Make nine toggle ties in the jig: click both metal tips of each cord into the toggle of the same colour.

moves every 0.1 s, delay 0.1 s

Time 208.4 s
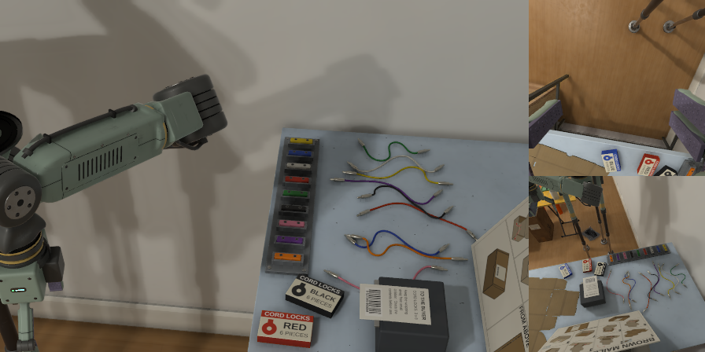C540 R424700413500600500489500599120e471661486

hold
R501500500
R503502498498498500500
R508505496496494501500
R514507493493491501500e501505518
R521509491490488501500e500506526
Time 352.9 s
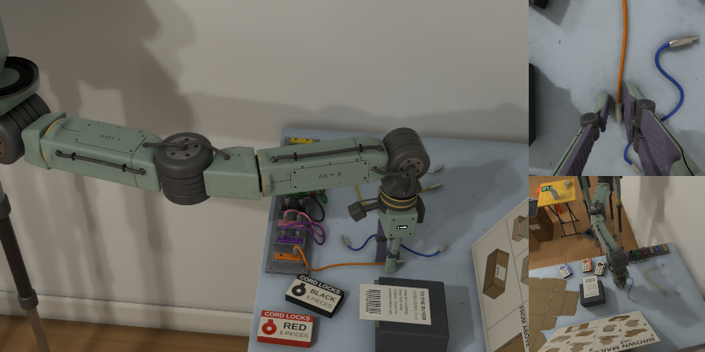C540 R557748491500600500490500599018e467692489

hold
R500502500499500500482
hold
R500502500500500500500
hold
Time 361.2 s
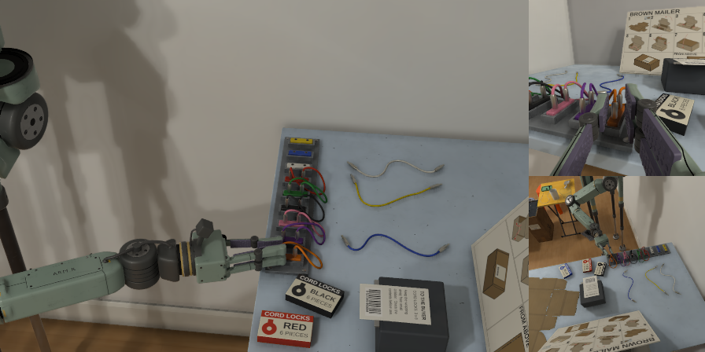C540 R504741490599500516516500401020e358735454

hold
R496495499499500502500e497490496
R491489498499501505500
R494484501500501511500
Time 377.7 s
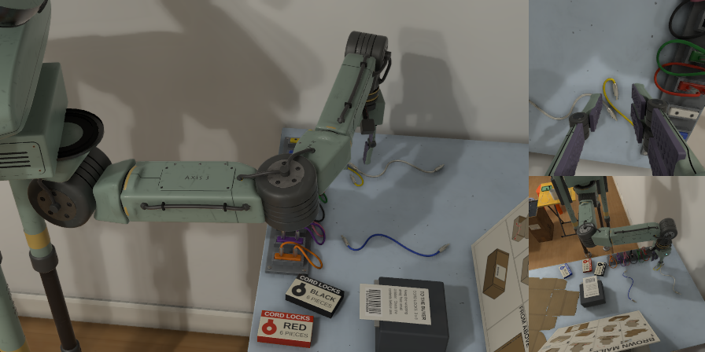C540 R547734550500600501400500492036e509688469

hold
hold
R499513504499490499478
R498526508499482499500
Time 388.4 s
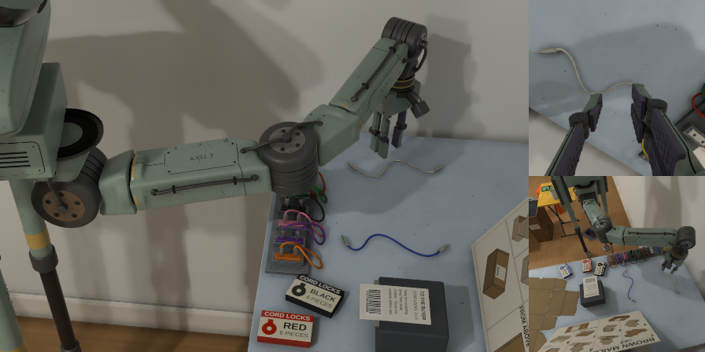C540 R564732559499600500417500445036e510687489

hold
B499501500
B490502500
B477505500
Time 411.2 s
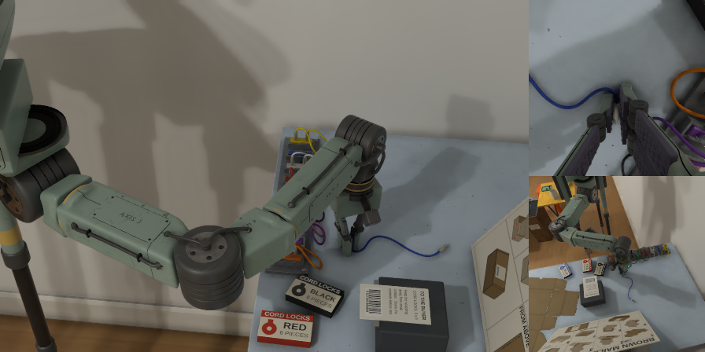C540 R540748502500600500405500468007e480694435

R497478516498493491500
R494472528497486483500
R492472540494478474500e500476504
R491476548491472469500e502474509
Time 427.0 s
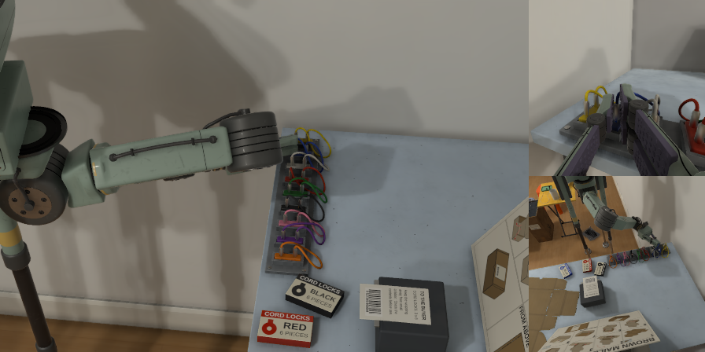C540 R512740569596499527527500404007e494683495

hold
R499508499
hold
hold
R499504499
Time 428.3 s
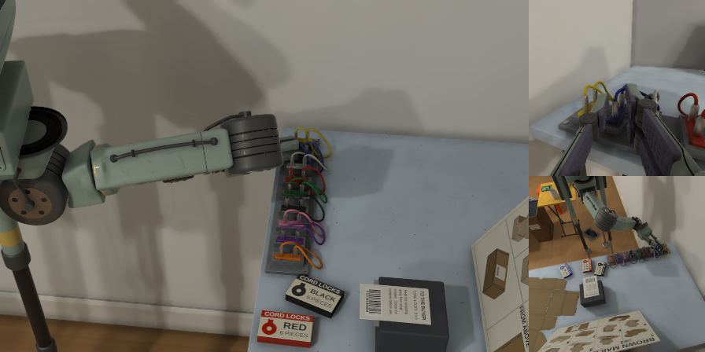C540 R512741568596500527527501404020e494684495

R484485496
R482476495e496479503
R482469495e488457515
R485467496e484450516
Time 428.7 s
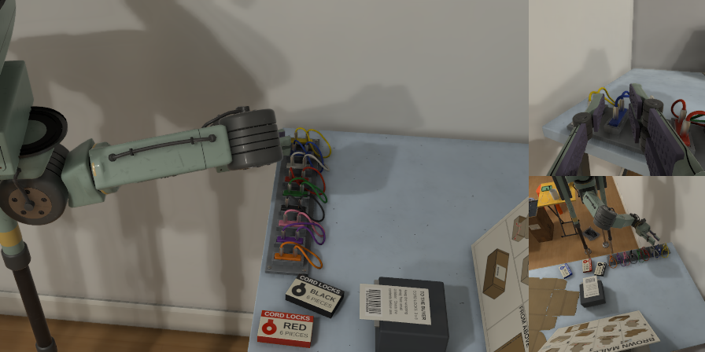C540 R506735567596500528528501404034e493679495

R490473497e487465508
R495484498
R498493500
hold
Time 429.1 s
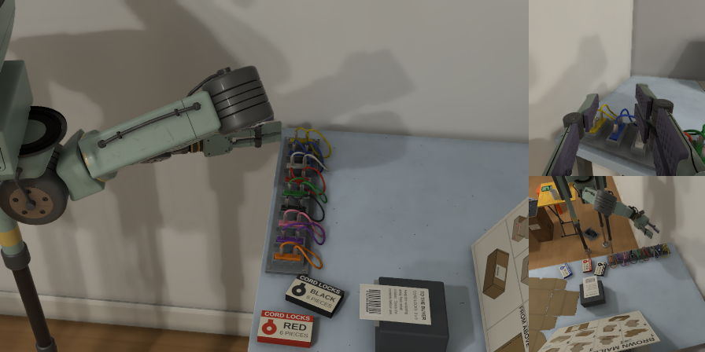C540 R501724565596500528528501404045e489664498

hold
hold
hold
hold
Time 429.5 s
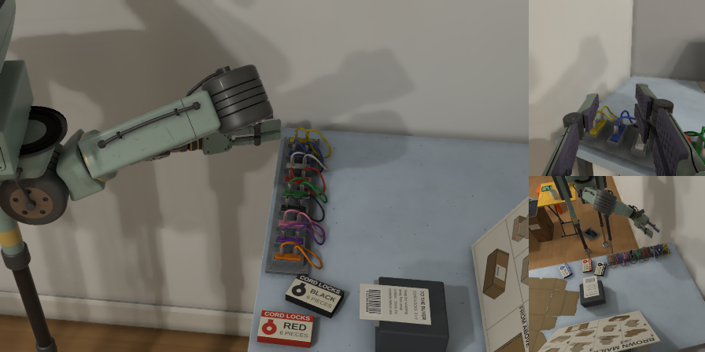C540 R501724565596500528528501404045e489664498

hold
hold
hold
hold
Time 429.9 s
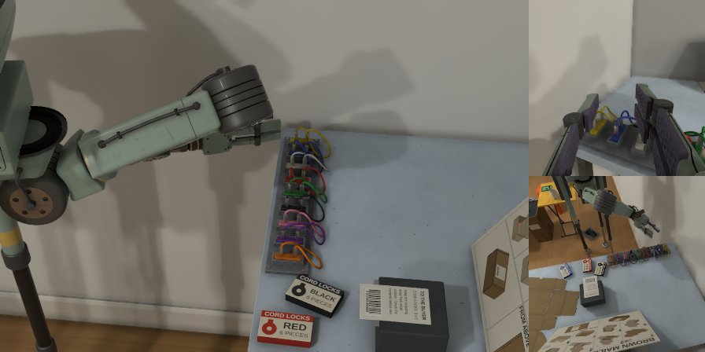C540 R501724565596500528528501404045e489664498

done
